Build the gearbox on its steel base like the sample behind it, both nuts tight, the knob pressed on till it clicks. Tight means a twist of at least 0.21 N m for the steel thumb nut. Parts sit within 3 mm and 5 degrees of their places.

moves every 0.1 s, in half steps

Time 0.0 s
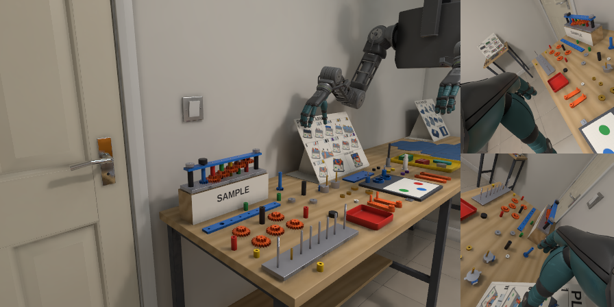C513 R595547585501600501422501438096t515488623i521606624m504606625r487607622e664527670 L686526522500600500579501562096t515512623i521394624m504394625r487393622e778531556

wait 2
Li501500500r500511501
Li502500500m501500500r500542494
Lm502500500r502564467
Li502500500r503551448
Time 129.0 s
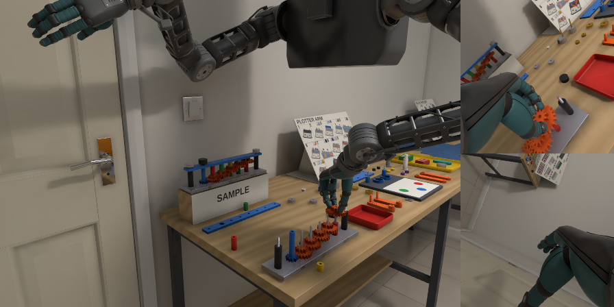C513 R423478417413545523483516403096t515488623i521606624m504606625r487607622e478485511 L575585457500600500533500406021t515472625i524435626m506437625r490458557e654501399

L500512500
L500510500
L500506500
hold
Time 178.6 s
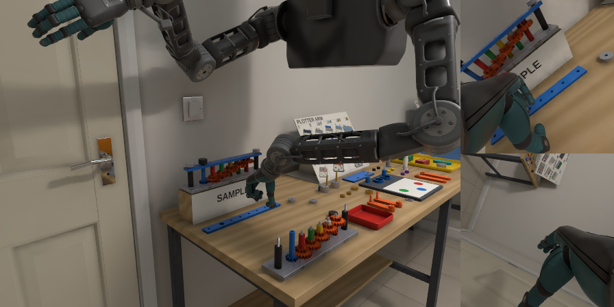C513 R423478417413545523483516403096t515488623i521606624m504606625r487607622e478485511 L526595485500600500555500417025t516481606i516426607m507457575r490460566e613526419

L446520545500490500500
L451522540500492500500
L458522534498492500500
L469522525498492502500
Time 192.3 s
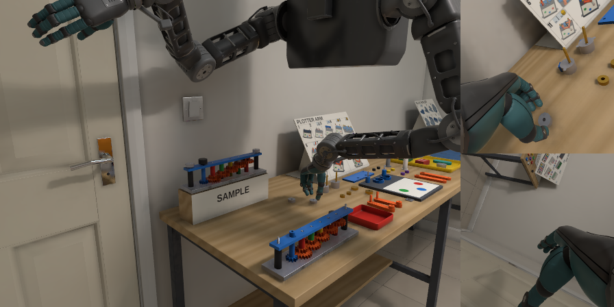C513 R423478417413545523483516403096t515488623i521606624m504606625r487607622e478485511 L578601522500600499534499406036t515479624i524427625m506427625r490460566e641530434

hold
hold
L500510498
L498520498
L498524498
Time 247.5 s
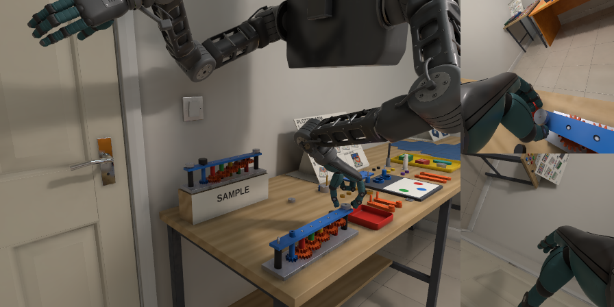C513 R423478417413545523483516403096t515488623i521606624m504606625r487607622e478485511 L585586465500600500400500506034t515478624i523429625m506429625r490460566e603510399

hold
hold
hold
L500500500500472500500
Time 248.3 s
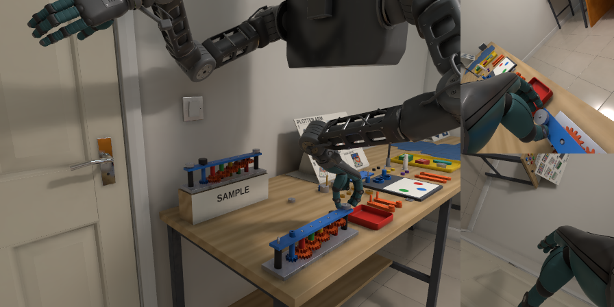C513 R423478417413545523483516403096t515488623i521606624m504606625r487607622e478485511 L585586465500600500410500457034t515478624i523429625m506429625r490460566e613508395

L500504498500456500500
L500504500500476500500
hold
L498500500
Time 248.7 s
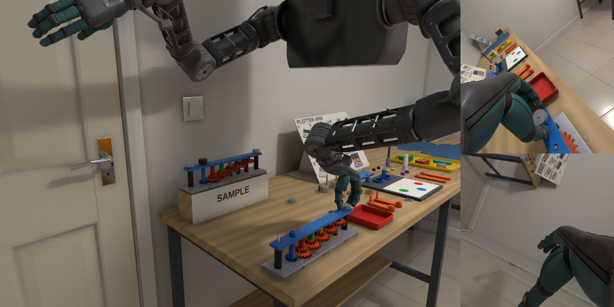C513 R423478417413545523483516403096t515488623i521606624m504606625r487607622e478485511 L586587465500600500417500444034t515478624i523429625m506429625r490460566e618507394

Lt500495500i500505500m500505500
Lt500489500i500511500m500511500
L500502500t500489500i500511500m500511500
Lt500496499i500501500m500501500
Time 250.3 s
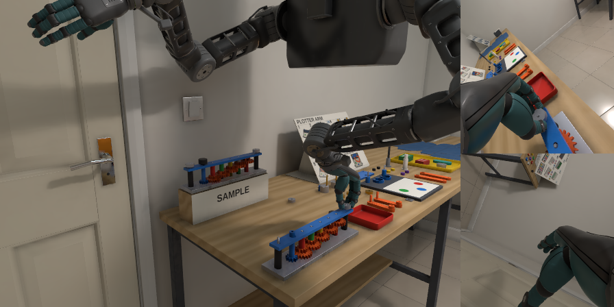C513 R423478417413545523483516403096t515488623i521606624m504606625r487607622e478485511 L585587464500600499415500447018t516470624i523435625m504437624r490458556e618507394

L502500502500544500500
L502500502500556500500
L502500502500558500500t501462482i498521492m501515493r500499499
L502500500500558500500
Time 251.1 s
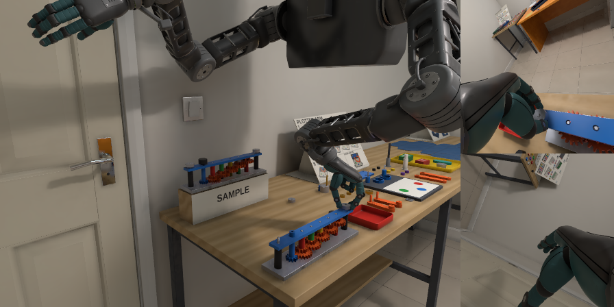C513 R423478417413544523483516403096t515488623i521606624m504606625r487607622e478485511 L585587464500600500403500525018t518470624i522435625m505438624r490457555e599510400

L502500498500558500500t498462482
L502498498498558500500
L502498498498554500500
L502500498500536500500
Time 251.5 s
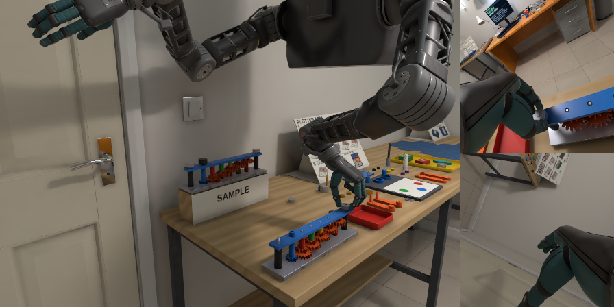C513 R423478417413544523483516403096t515488623i521606624m504606625r487607622e478485511 L585587464500600500420500560018t518470624i522435625m505438624r490457555e591509403

Lt497462482
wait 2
Lt497480493i500511497m500508497
Lt501500500i500501500m500501500
L500498498t500502500i500498500m500498500
Lt500504500i499496500m500496500
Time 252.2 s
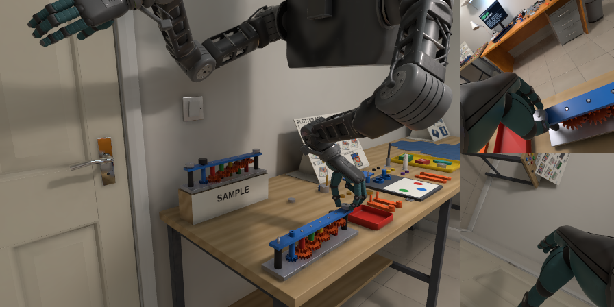C513 R423478417413545523483516403096t515488623i521606624m504606625r487607622e478485511 L585587464500600500422500562022t519473624i523435625m505437625r490457555e589509404

Lt498506500i500492500m500492500r500501503
Lt497506500i500494500m501491500r500501505
Lt497504500i501498500m501495501r500501506
Lt498501500r500501505
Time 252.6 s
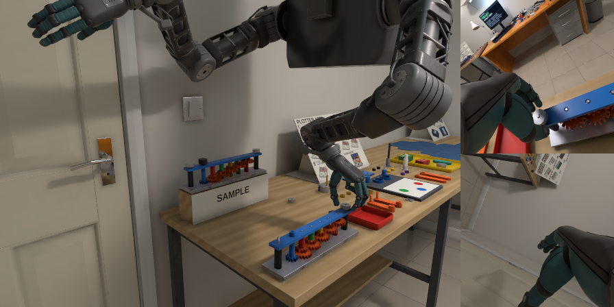C513 R423478417413545523483516403096t515488623i521606624m504606625r487607622e478485511 L585587464500600500422500562035t516478624i523428625m506428625r490458560e589509404

Lr500501505
Lr500501504
L500498500
L502496502
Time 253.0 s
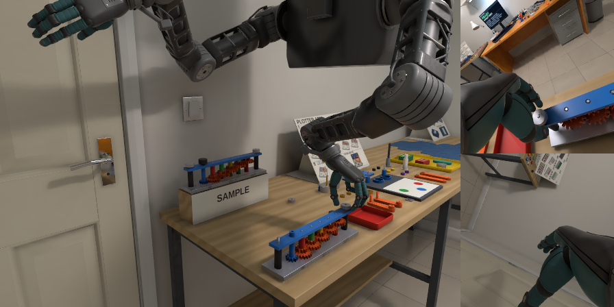C513 R423478417413545523483516403096t515488623i521606624m504606625r487607622e478485511 L585587464500600500422500562035t515478624i523429625m506428625r490459565e589509404

L502496502
Lr500500501
hold
hold
L500500500500462498500
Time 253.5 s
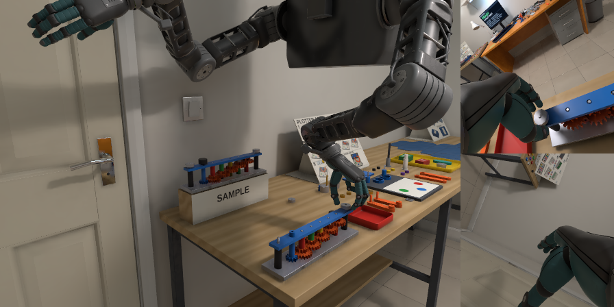C513 R423478417413545523483516403096t515488623i521606624m504606625r487607622e478485511 L586586464500600500422500562035t515478624i523429625m506428625r490459566e589509404

L500500500500424498500
L500500498500408500500
L500500500500410500500
L500502500500428500500
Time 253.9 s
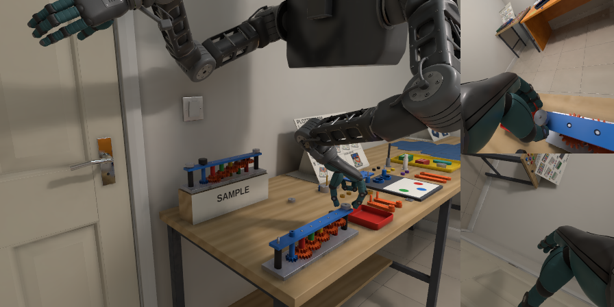C513 R423478417413545523483516403096t515488623i521606624m504606625r487607622e478485511 L586586465500600500400500508035t515478624i523429625m506428625r490459566e602509399

L500504500500452500500
L498504500500476500500
hold
L500500500
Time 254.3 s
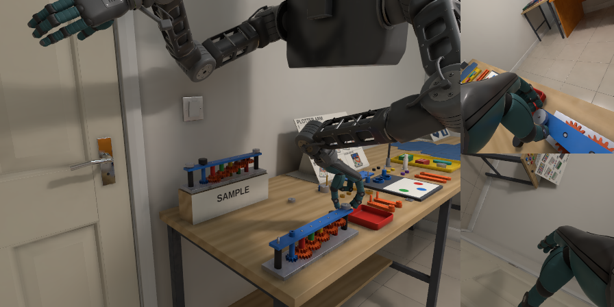C513 R423478417413545523483516403096t515488623i521606624m504606625r487607622e478485511 L585587464500600499401500485035t515478624i523429625m506428625r490459566e607509397

Lt500494500i500506500m500506500
Lt500488500i500512500m500512500
L500502500m500512500
Lt500497499i500501499m500501499
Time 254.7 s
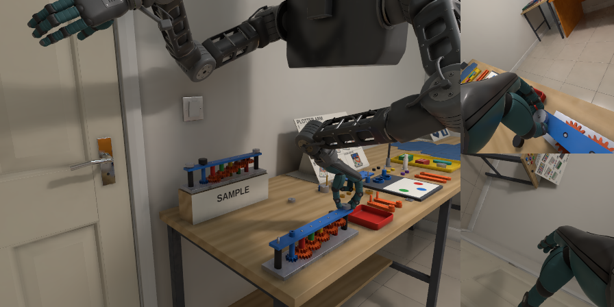C513 R423478417413545523483516403096t515488623i521606624m504606625r487607622e478485511 L586587464500600500401500485022t515473625i524436626m506437626r490459566e607509397

Lt502482494i498506497m500505496r500500498
Lt504467486i497513494m500511493r500500497
Lt505462482i497518493m499516492
Li498519493r500500497
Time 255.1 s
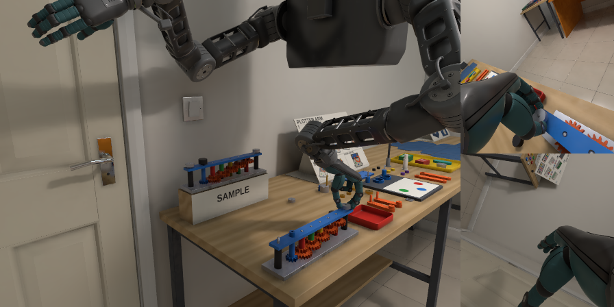C513 R423478417413545523483516403096t515488623i521606624m504606625r487607622e478485511 L585587464500600499401500486019t515470624i523436625m506437624r490459564e607509397

Lt505462482i498521492m499518492r500500497
hold
Li496521492r500499497
hold
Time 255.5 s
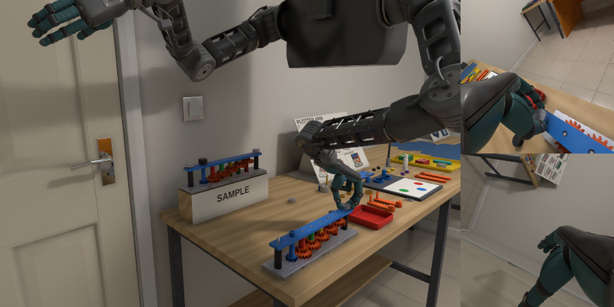C513 R423478417413545523483516403096t515488623i521606624m504606625r487607622e478485511 L585587464500600499401500486017t515470624i525437625m504438624r490459560e607509397

hold
Lr500499497
L504500501500502500500
L504500501500520500500
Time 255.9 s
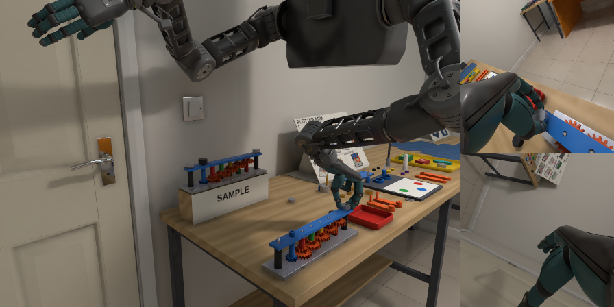C513 R423478417413545523483516403096t515488623i521606624m504606625r487607622e478485511 L585587464500600499401500487017t515470624i524437625m504439624r490457557e607509397

L504500501500538500500
L502500500500548500500
L503500497500550500500t503462481m502514493r500499499
L502500498500552500500
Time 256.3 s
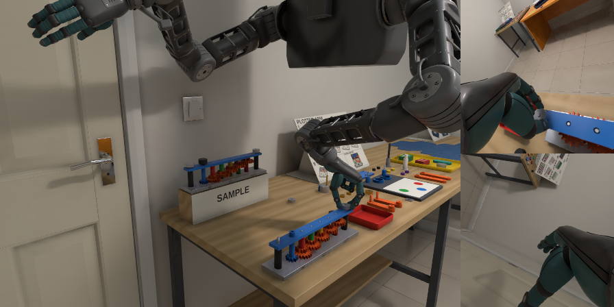C513 R423478417413544523483516403096t515488623i521606624m504606625r487607622e478485511 L585587465500600500402500521017t521470624i523436625m505440624r490457556e600510400

L502500498500552498500
L501500496500552500500t496462482i497522491m500513494
L501500494498550500500
L499498494498552500500t492463482m500511495
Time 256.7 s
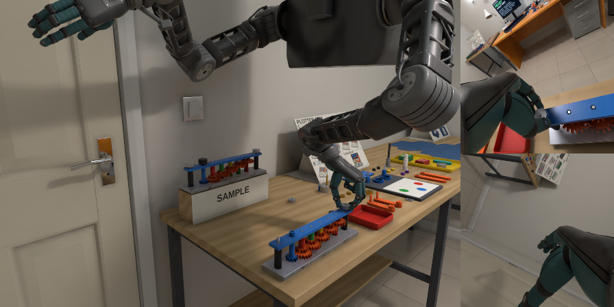C513 R423478417413545523483516403096t515488623i521606624m504606625r487607622e478485511 L586587465500600500416500554016t524470624i523436625m505441623r490457555e593509403

L499498496500548500500
L499500496500532500500
Lt491463482
Lt490463482
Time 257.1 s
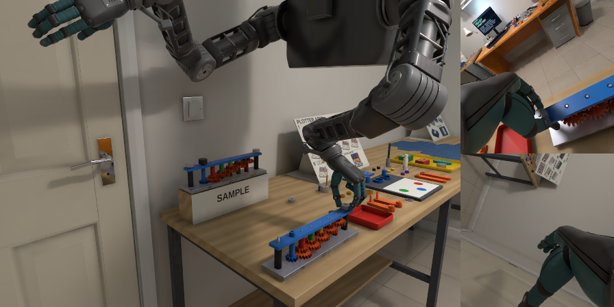C513 R423478417413545523483516403096t515488623i521606624m504606625r487607622e478485511 L586587465500600500427500568016t524469624i523435625m505441624r490457555e588509405

hold
Lt495471488i498517494m501508496
Lt496490497i499506498m500503499
L497498497t500501500i500499500m500499500
Lt499503500i500497500m500497500
Lt499505500i500495500m500495500
Lt494508500i500492500m501490500r500502504
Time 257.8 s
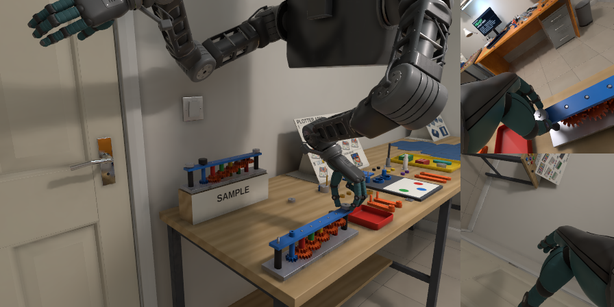C513 R423478417413545523483516403096t515488623i521606624m504606625r487607622e478485511 L586587464500600500427500568024t524473624i523432625m505437624r490457555e588509405

Lt493506501i500496500m501490501r500503506
Lt493503500m502493501r500502507
Lt496500500m501498501r500501506
Li501501500r500500504
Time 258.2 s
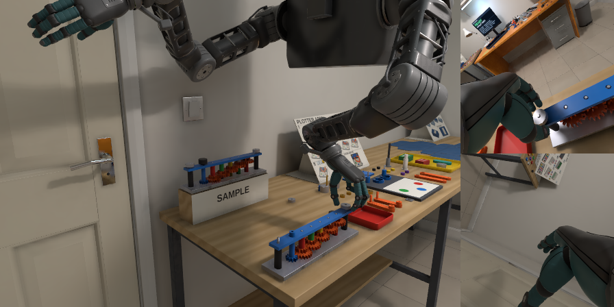C513 R423478417413545523483516403096t515488623i521606624m504606625r487607622e478485511 L585587464500600500427500568036t517478624i523428625m506428625r490459563e588509405

Lt499499500r500500503
L502496500
L502494502
Lt499500500
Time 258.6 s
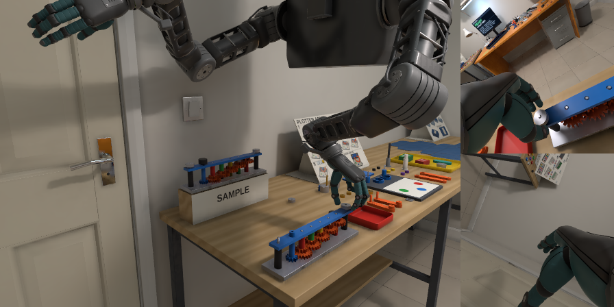C513 R423478417413545523483516403096t515488623i521606624m504606625r487607622e478485511 L586586464500600500427500568034t516477624i524429625m506428625r490459566e588508404

hold
hold
L500500500500476500500
L500502500500454500500
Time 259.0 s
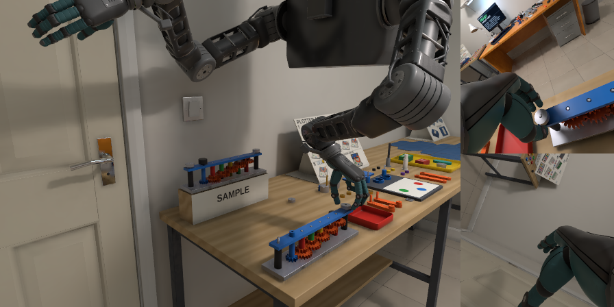C513 R423478417413545523483516403096t515488623i521606624m504606625r487607622e478485511 L586586465500600500420500560034t515477624i524429625m506428625r490459566e589509404

L500502498500442500500
L500502498500442500500
L500502498500450500500
L500504500500460500500
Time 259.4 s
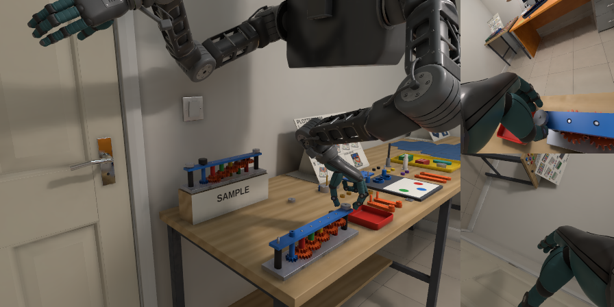C513 R423478417413545523483516403096t515488623i521606624m504606625r487607622e478485511 L586587464500600500403500526034t515477624i524429625m506428625r490459566e597510401

L500504502500476500500
hold
hold
L498500498t500495500i500506500m500506500
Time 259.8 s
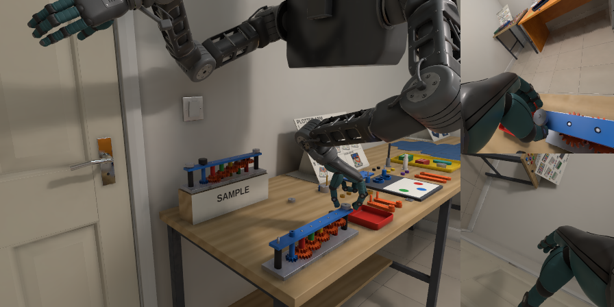C513 R423478417413545523483516403096t515488623i521606624m504606625r487607622e478485511 L586587465500600500402500519034t515477624i524429625m506428625r490459566e600510400

Lt500489500i500512500m500512500
Lm500512500
Lt500498499i499500499m500500499
L500502500t502483494i498506497m500504496r500500498
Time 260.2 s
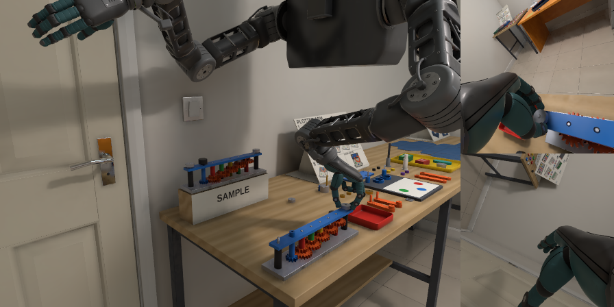C513 R423478417413545523483516403096t515488623i521606624m504606625r487607622e478485511 L586587464500600500402500519023t515473624i524435625m506436625r490459566e600510400

Lt504468486i497513494m499511492r500500497
Lt505463483i497518493m499516492
Lr500500497
L504498501t506464483i497520493m500518493r500500497
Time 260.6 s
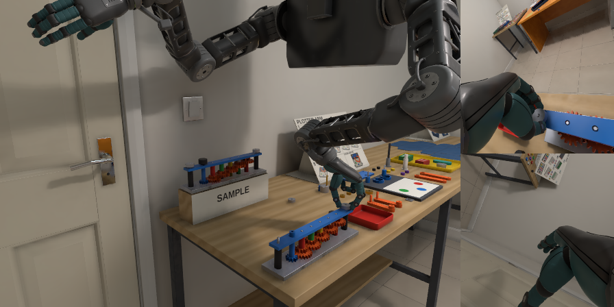C513 R423478417413545523483516403096t515488623i521606624m504606625r487607622e478485511 L585587464500600500402500519019t514470623i523436625m506436624r490459562e599510400

hold
Lr500499497
hold
hold
Lt506462482r500499497
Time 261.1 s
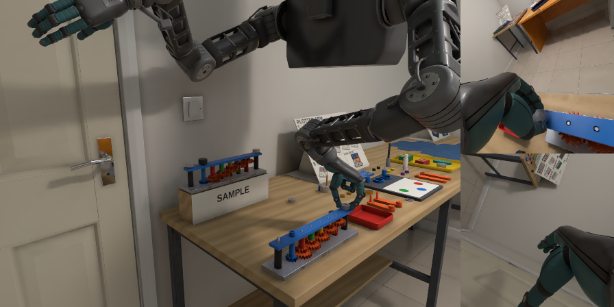C513 R423478417413545523483516403096t515488623i521606624m504606625r487607622e478485511 L585587464500600500402500519019t515471624i523436625m508437624r490458559e599510400

L502500500500502500500
L502500500500518500500
L502500500500536500500
L502500500500544500500
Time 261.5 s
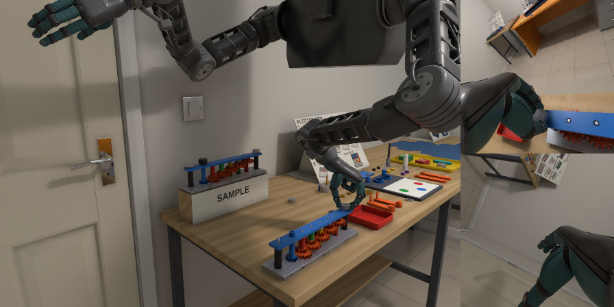C513 R423478417413545523483516403096t515488623i521606624m504606625r487607622e478485511 L586587465500600500405500531019t517471624i523436625m507438624r490457556e597510401

L500500498500546500500
L499500496500546500500t501462482m498514493r500499500
L499500496500546500500
L499500496498546500500t496462482
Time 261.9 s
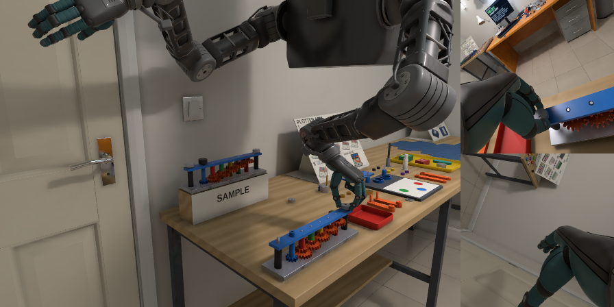C513 R423478417413545523483516403096t515488623i521606624m504606625r487607622e478485511 L586587465500600500420500560017t522470624i523436625m505440624r490457556e590509404

L497500497498544500500
L497500497500530500500t493463482i498521492m500511495
hold
Lt489465482i498523491
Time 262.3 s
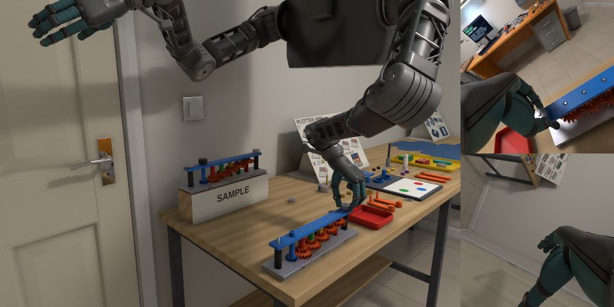C513 R423478417413545523483516403096t515488623i521606624m504606625r487607622e478485511 L586587465500600500434500575016t525469623i523435625m504441623r490457556e586508406

hold
Lt495473489i499517494m501508496
Lt496490498i500506499m501503499
Lt500501500i499499500m500499500
Lt500503500i499497500m500497500
L497500497t499504500i499495500m499495500
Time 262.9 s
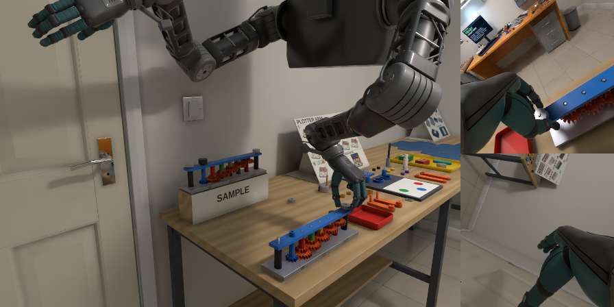C513 R423478417413545523483516403096t515488623i521606624m504606625r487607622e478485511 L586587464500600500434500575022t525472624i523432626m504438624r490457556e586508406

Lt494508500i500492500m501490501r500502504
Lt491507501i500497500m501489501r500503506
Lt492504501m502493501r500503507
Lm501498500r500501505
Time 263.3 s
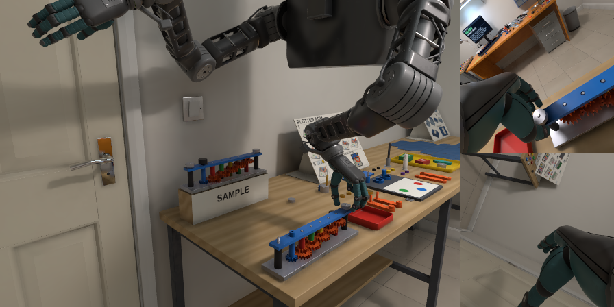C513 R423478417413545523483516403096t515488623i521606624m504606625r487607622e478485511 L586587464500600500434500575036t517479625i523428626m506428625r490460563e586508405

L500498500t498499500i501501500m501501500r500500504
hold
L500496500
L500496502
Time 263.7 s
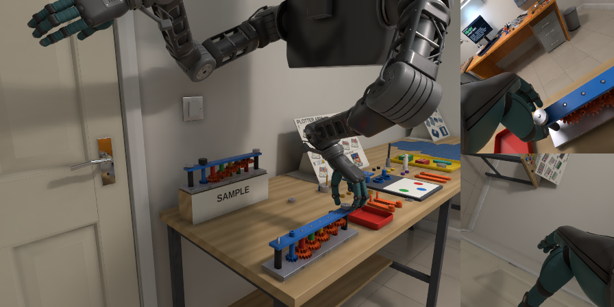C513 R423478417413545523483516403096t515488623i521606624m504606625r487607622e478485511 L586587464500600500434500575034t516478625i524429626m506429625r490460566e586508405

L500496502
hold
hold
hold
L500500500500454500500
